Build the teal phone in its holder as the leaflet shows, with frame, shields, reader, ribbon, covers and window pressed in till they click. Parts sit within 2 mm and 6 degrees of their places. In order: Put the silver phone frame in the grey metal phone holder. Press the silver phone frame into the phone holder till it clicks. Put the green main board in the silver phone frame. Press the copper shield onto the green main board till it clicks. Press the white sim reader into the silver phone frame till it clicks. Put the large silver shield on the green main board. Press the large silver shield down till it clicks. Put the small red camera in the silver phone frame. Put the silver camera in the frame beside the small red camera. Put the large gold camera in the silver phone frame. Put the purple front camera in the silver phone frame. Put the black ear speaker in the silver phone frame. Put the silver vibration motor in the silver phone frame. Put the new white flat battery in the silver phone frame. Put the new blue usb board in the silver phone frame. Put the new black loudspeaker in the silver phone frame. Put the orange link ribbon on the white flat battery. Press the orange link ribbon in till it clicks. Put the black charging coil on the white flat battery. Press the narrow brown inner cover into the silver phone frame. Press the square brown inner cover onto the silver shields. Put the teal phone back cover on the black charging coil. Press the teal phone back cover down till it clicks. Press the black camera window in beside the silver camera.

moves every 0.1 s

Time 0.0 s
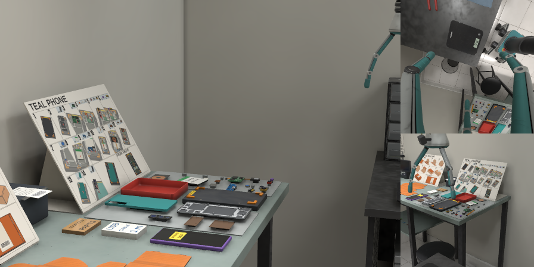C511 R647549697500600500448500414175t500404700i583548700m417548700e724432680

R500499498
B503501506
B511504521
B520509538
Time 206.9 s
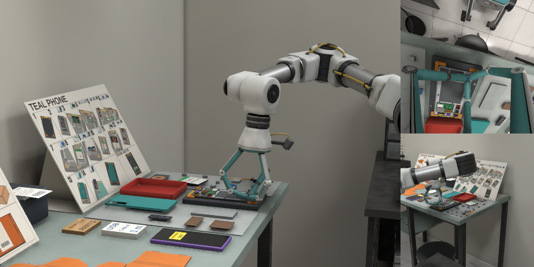C511 R533618627490599495445491417006t500493665i509506668m491506668e594533700

R502501498504500493500
R502501498504500493500
R502501498504500494500
R501501498503500496500
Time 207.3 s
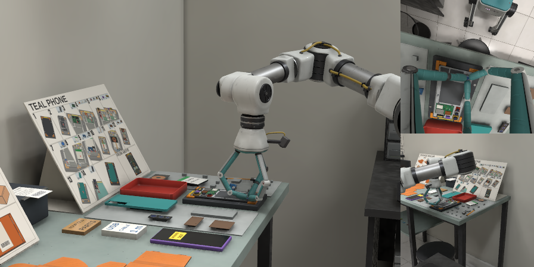C511 R533618627498600499445498417006t500492666i509506668m491505668e589532697

Rt500503499i493495496m507495495
R501500498t500501500i498499499m503498499
Rt500499500i500501500m500501500
R502500498500500500500i501501500m499501500
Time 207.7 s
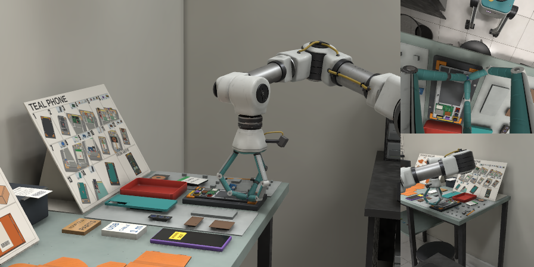C511 R533618627500600500445500417006t500492666i509505668m491505668e588531696

Rt500497500i502501500m498501500
Ri502501500
hold
R502497498t500497501
R502495498
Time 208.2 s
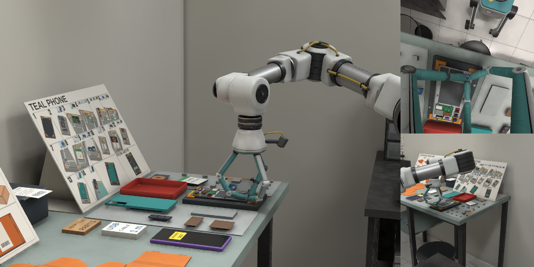C511 R533618627500600500445500417010t500491665i511507668m490506668e588531696

R501492498t500497502
R501490498
R500490498m499501500
R500492499m499500500
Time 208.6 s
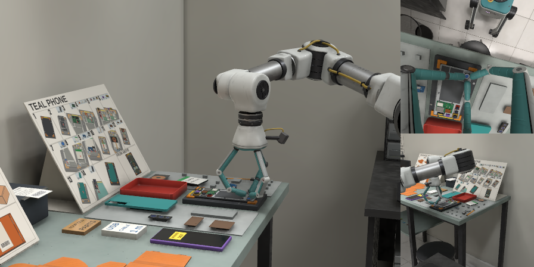C511 R533615627500600500445500417012t500488667i511507668m489507668e588530696

R500494499
Rt500499501
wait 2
Rt500497500i502501500m498501500
Rt500496500i503502500m497502500
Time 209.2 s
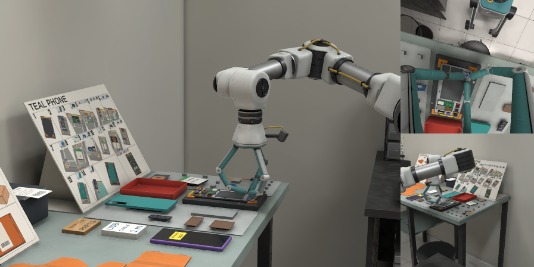C511 R533614627500600500445500417014t500487668i511507668m488507668e588530696

hold
hold
R501499499500499500500
R501498499499495499500
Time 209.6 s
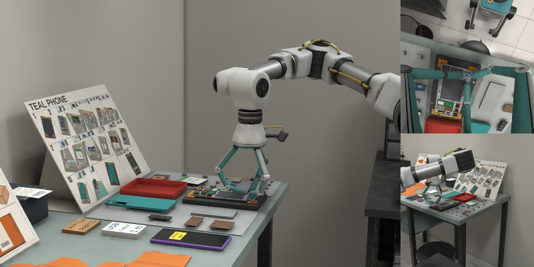C511 R533614627500600500445500417020t500483668i514508668m486508668e588530695

R501497498497488499500
R501496498494475499500e507509507
R501495498491462499500e510513510
R501494498489452500500e511516511
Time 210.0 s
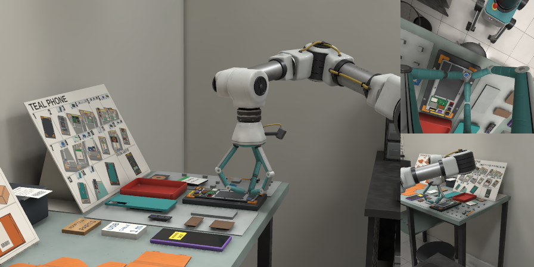C511 R534614626502600495465496406020t500483668i514509668m486508668e590532697

R501495498487447501500e511520512
R501497498487451502500e510520511
R501498498489460503500
R501499498493474503500
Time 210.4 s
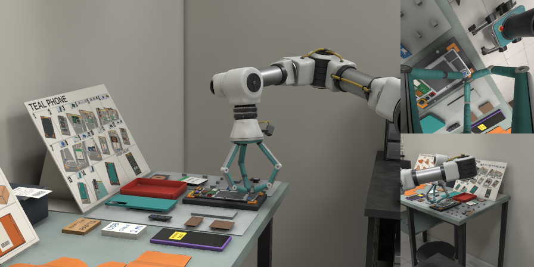C511 R534613625506598483519482403020t500483668i514509668m486508668e593538700

R501501498496486502500
R501502498
hold
hold
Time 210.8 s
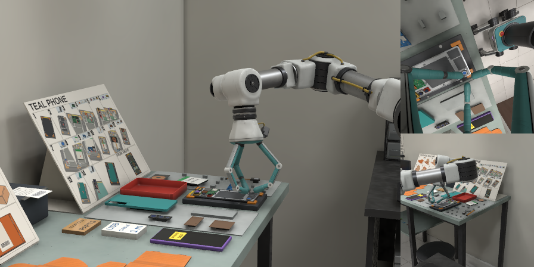C511 R534613625506598480531479407020t500483668i514509668m486508668e593539701

hold
R501500499
R501501499
R501503499
R501504498
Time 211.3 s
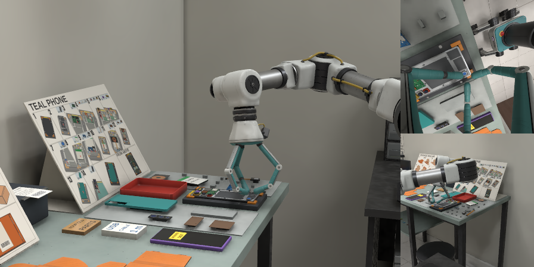C511 R534614625506598480531479407020t500483668i514509668m486508668e593540701

R501506498
R501507499
R501506499
R501504499
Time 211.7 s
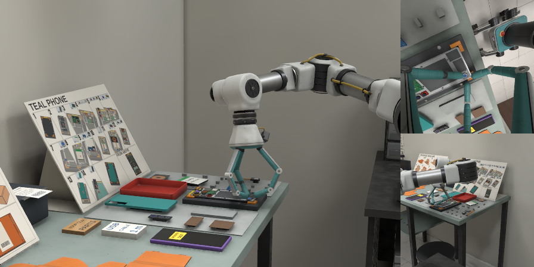C511 R534616624506598480531479407020t500483668i514509668m486508668e593541701

R501502498
hold
R501500497
R501499496
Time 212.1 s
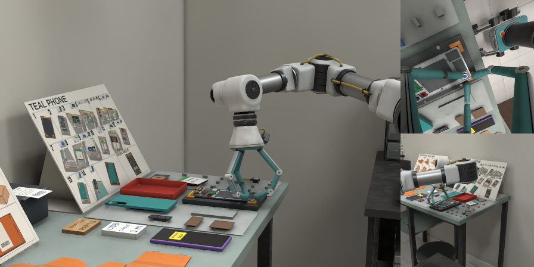C511 R534617624506598480531479407020t500483668i514509668m486508668e593541701

R502499496
R502499496
hold
hold
R500499500t500501500
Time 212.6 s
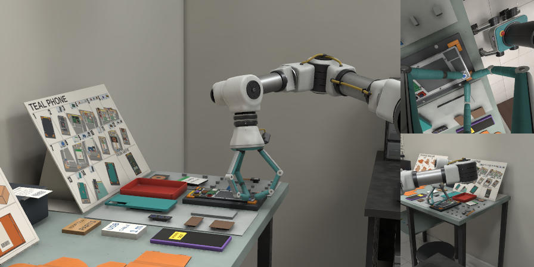C511 R535617623506598480531479407021t500483668i514509668m486508668e592541701

R499499501
R499497502
R499495502
R500491501
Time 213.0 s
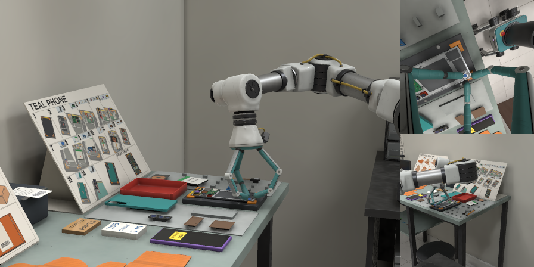C511 R534617624506598480531479407020t500484667i514509668m486508668e593541701

R501489500
R501489499
R501491499
hold
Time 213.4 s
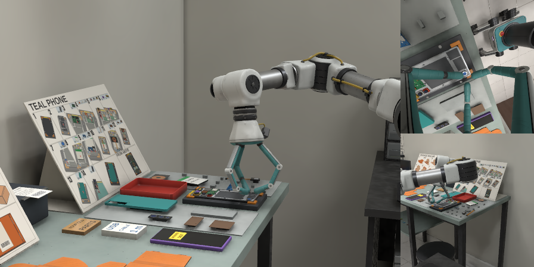C511 R534613624506598480531479407020t500484667i514509668m486508668e593540701

hold
hold
hold
R501493498503500501500
R501487497506500502500
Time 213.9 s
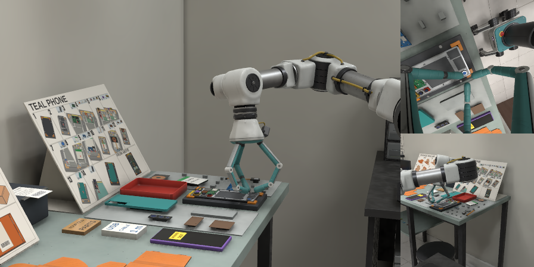C511 R534613625506598481531480407020t500484667i514509668m486508668e593539701

R501480496511500504500
R501475496514500505500
R501475496513500505500
R502478497511500504500
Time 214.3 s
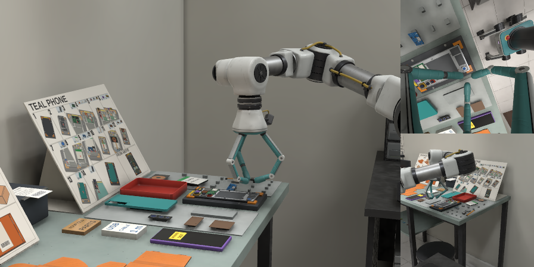C511 R534605624501600495531495405020t500484667i514509668m486508668e589532697

R502486498508500503500
hold
hold
hold
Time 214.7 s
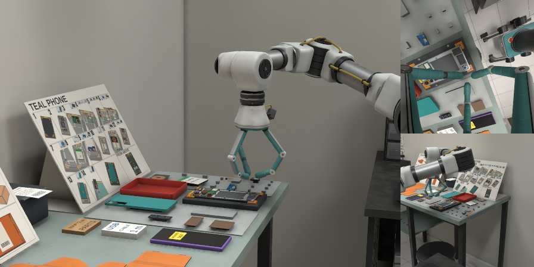C511 R534603625500600500531500405020t500484667i514509668m486508668e588529695

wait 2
Rt500497504i503501503m498501503
Rt500480519i516509518m484509518
Rt500451531i542524531m459524531
Rt500434526i552530527m447530527
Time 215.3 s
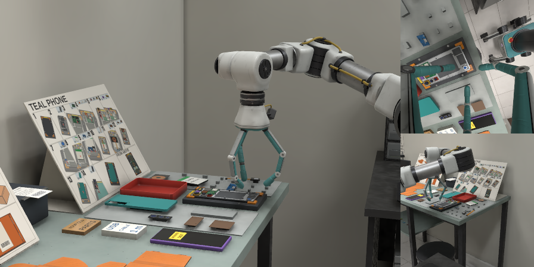C511 R534603625500600500531500405090t500447695i544525695m457525695e588529695

Rt500446511i545526513m455526513
Ri529517501m471517501
Rt500489499
hold
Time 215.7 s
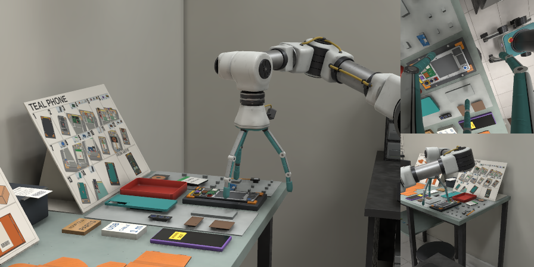C511 R534603625500600500531500405175t500404700i583548700m417548700e588529695

hold
R499499499t500507500i495497500m505497500
R498499501500499500500t500512500i490494500m510494500
R497499503500498500500t500511500i490494500m510494500e503500502
R495499506500497500500t500511500i491494500m509495500
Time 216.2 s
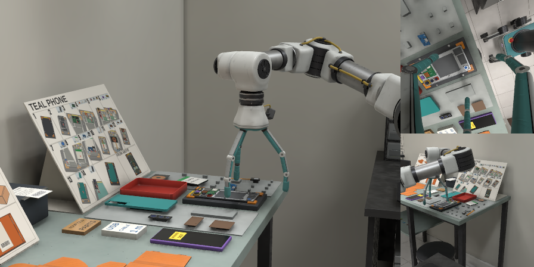C511 R534603625500600500532500405157t500415700i574543700m427542700e588529695

R493499509500496500500t500511500i491494500m509495500
R491499512500495500500t500511500i491495500m509495500
R489500515500494500500t500510500i490495500m509495500
R487500517500493500500t500511500i490495500m509495500
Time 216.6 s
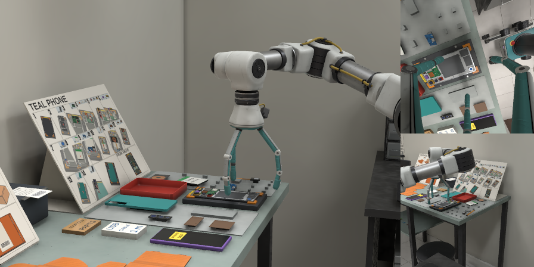C511 R531603629500600500537500407131t500428700i563536700m437536700e589529696

R485500519500492500500t500511500i490494500m509494500
R483500520500491500500t500510500i490494500m509494500
R482500522500490500500t500511500i490494500m510494500
R482500523500490501500t500511500i490494500m510495500
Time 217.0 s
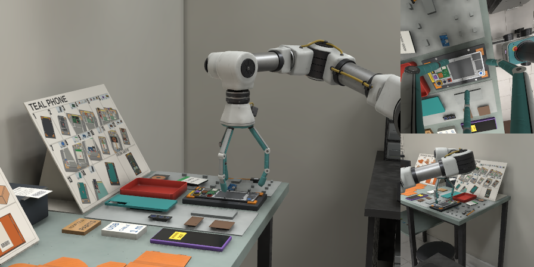C511 R526604636501600500546499411103t500442700i550529700m449529700e590531697

R481500525500490501500t500511500i490494500m510495500
R480500526501490500500t500511500i490494500m510494500
R479500527501489500500t500510500i491495500m510494500
R479500527501488500500t500504499i495497499m505497499
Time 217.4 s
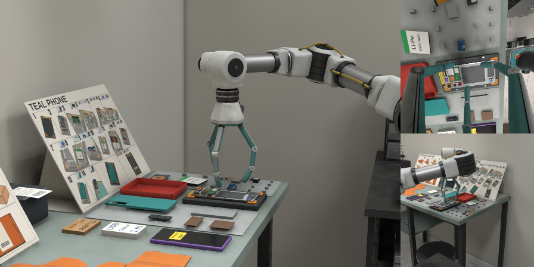C511 R520604644501600499555499416078t500455700i539522700m460523700e591533698

R479500527500488501500t500502500i499499500m501499500e500504501
R479501527500489501500t500502500i498499500m502499500e499502500
R479501527500489501500t500507499i492496499m508495499e497503499
R478500527500489501500t500501500i499500500m502499500
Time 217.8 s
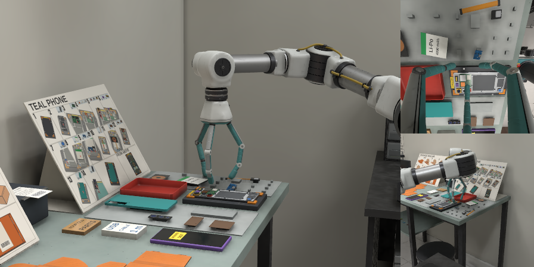C511 R513605655500600499566499425065t500461700i533519699m466520699e591534698

R479500526500489500500
R480500526501489500500
R481500525501489500500
R482500524501490501500
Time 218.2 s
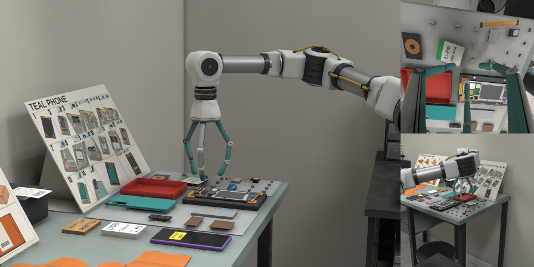C511 R506605664501600499575499434067t500460700i534520699m466520700e589535697

R483500522500491501500
R484500520500492501500
R485500518500492501500
R487499517501493500500
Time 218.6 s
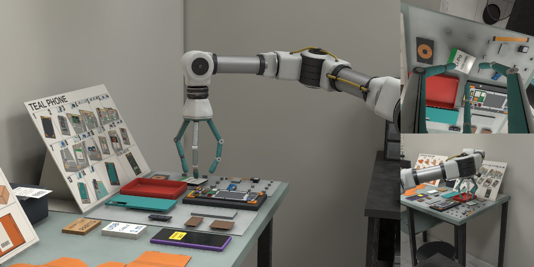C511 R501606671501600499581499442067t500460700i534520699m466520700e587536697

R489499514501494500500
R490499512501495500500
R492500509500496501500
R494501506500497501500
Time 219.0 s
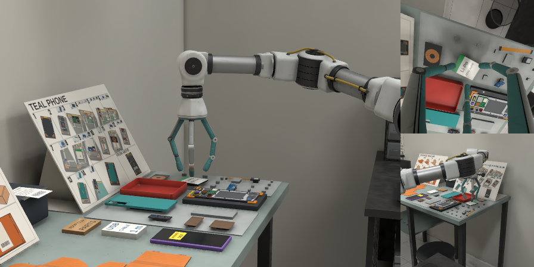C511 R498606676501600500585499447067t500460700i534520699m466520700e585537695

R497502503
R499502501
R500502500500499500500
R501501499
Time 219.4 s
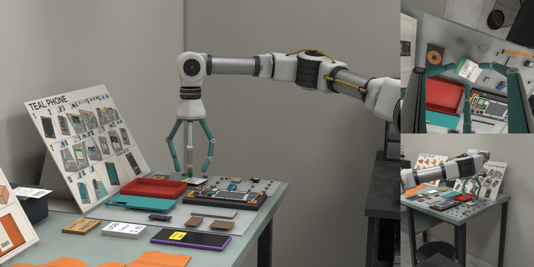C511 R497607677500600499586499449067t500460700i534520699m466520700e584538695

R501501499
hold
hold
hold
hold
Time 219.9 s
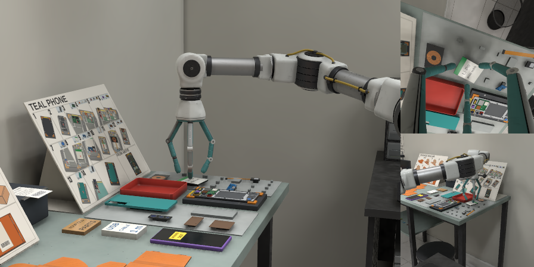C511 R497607678500600499586499449067t500460700i534520699m466520700e584538695

R501500499
R501503499
R501506499
R501508499
R501508499501500501500
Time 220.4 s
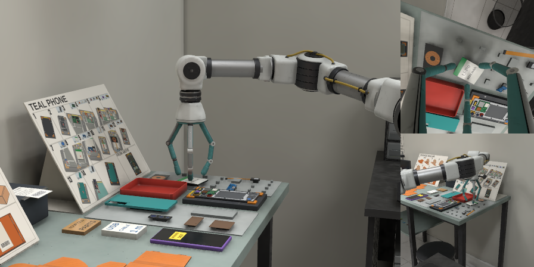C511 R497609678500600499586499449067t500460700i534520699m466520700e584539696

R501507498
R501505498
hold
hold
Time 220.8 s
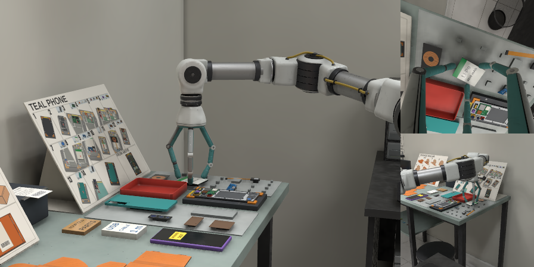C511 R497612677500600500586500449067t500460700i534520699m466520700e585540696

hold
R501499499t500505500i496497500m504498500
hold
Rt500505500i496497500m504498500
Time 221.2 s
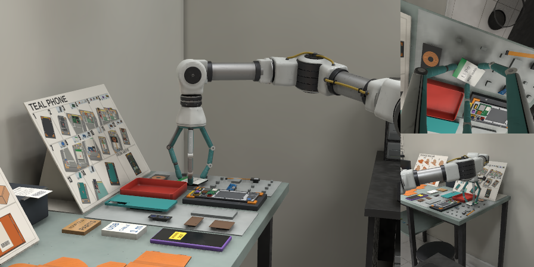C511 R497612677500600500586500449061t500464700i532518700m467519700e585540696

Rt500501500i499500500m501499500
Rt500505499i493497499m507496499
Rt500507498i490495498m510495498
Ri491495498
Rt500506499i490495498m511495498
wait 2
R500496499
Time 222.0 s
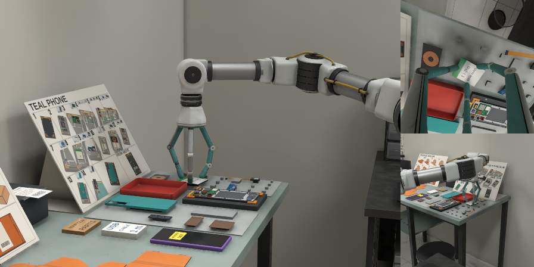C511 R497612678500600500586500449054t500470699i530516699m469517699e585540696

R501492499
R501486498
R504481494
R510481485500498499500
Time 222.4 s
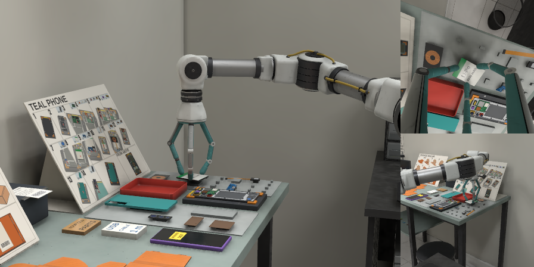C511 R497608677500600500586500449053t500470699i531516699m469516699e585538696

R517485475500496499500
R525490462500494498500e505494502
R532495452499493498500e506495503
R538497445499492497500
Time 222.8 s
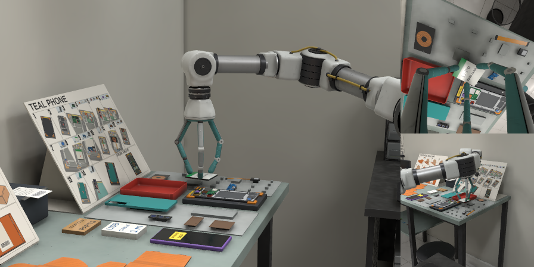C511 R505605664501600500589499455053t500470699i530516699m469516699e587536696

R541498441499491497500
R540498441499491497500
R538499444499491497500
R532500453498493498500
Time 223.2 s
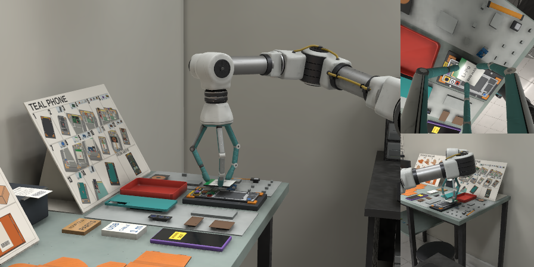C511 R515605648504600499593496463053t500470699i530516699m469516699e587535696

R525501464499494498500
R516503477
R509504487
R504504494
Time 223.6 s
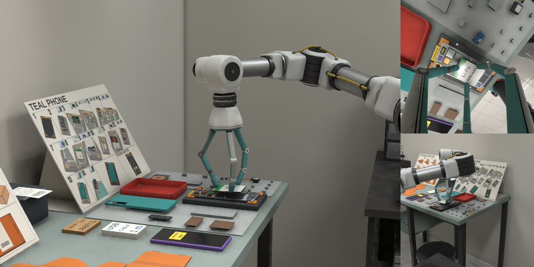C511 R521606638505600499594495468053t500470699i530516699m469516699e586535696

hold
R501501499499500500500
hold
hold
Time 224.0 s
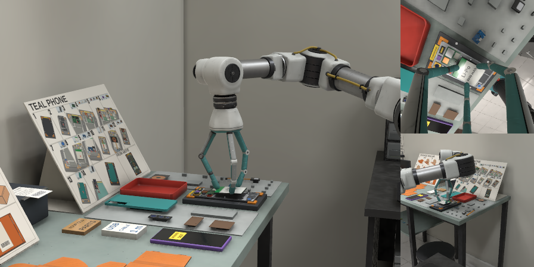C511 R521607638505600498595494468053t500470699i530516699m469516699e586536696

hold
R501499498502500501500
R502500498503500502500
R503501498504499502500
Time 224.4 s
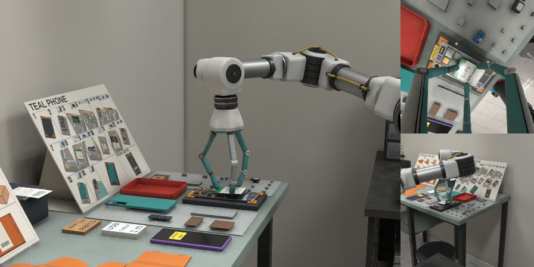C511 R521607638504600499595496468053t500470699i530516699m469516699e586535696

R503503499504499502500
R503503499
R502503499502500501500e501497500
R501503499e500500500
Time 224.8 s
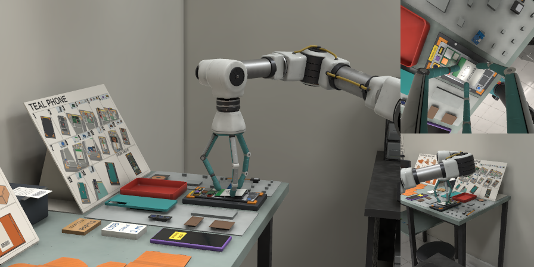C511 R522609638503600503595498468050t500473698i530514699m469515699e586535696

R500503498
R499502498m510497498
R498500497t500495501i496501500m504501500
Rt500494502i495501500m505501500
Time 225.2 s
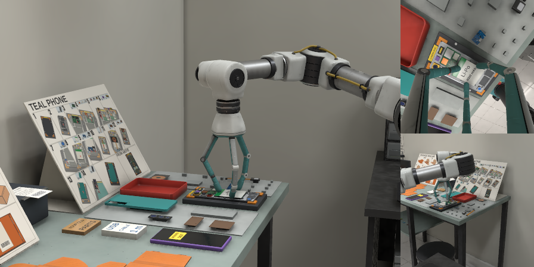C511 R522609638503600503595499468051t500473698i531515700m470515699e585535695

Rt500493502i494501500
Ri493500500m505500500
R501499499t500495502i492500500m506500500
Rt500498501i491499499
